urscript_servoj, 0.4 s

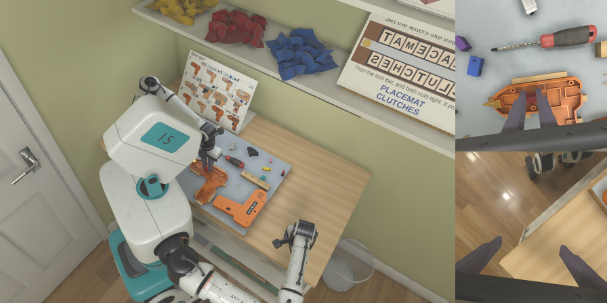R joints 84 65 -84 106 88 -91 -114, 439 -331 87, 0 0 -100, 42 91 0, 128. L joints 103 52 -116 120 -91 72 -88, 383 222 43, 0 0 -100, 43 -90 0, 21. Torso joints 370. Base. Camera -38 -570 1342, 34 51 -79, 86 -51 4
servoj([1.4651, 1.1295, -1.4677, 1.8459, 1.5313, -1.5890, -1.9893]) # right
rq_move(0) # right
servoj([1.8010, 0.9140, -2.0286, 2.1022, -1.5902, 1.2649, -1.5407]) # left
rq_move(213) # left
set_torso([0.370])
set_base([0.000, 0.000, 0.0000])

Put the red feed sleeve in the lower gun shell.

servoj([1.4651, 1.1290, -1.4677, 1.8449, 1.5312, -1.5889, -1.9900]) # right
servoj([1.7985, 0.9085, -2.0282, 2.0957, -1.5856, 1.2675, -1.5432]) # left
rq_move(183) # left
